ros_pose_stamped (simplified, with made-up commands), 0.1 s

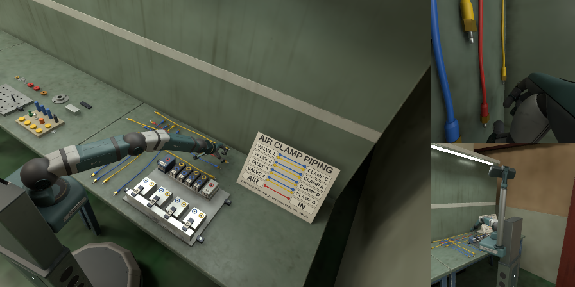R 742 -480 34, 11 -69 -72, 99 15 0, 15, tips 17 25 107, 17 69 107, 6 43 74. Base. Camera -281 -746 1156, 68 23 -70, 39 -91 9
pose: {position: {x: 0.7424, y: -0.4798, z: 0.0342}, orientation: {x: 0.603, y: 0.704, z: -0.243, w: 0.285}}
gripper: {position: 0.0154}
thumb: {thumb_x: 0.0169, thumb_y: 0.0255, thumb_z: 0.1066}
index: {index_x: 0.0173, index_y: 0.0685, index_z: 0.1073}
middle: {middle_x: 0.0061, middle_y: 0.0433, middle_z: 0.0744}
base: {forward: 0.0000, left: 0.0000, turn_left: 0.000}

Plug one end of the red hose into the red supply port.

pose: {position: {x: 0.7435, y: -0.4799, z: 0.0171}, orientation: {x: 0.603, y: 0.704, z: -0.243, w: 0.284}}
gripper: {position: 0.0152}
thumb: {thumb_x: 0.0169, thumb_y: 0.0258, thumb_z: 0.1063}
index: {index_x: 0.0173, index_y: 0.0686, index_z: 0.1074}
middle: {middle_x: 0.0065, middle_y: 0.0435, middle_z: 0.0739}
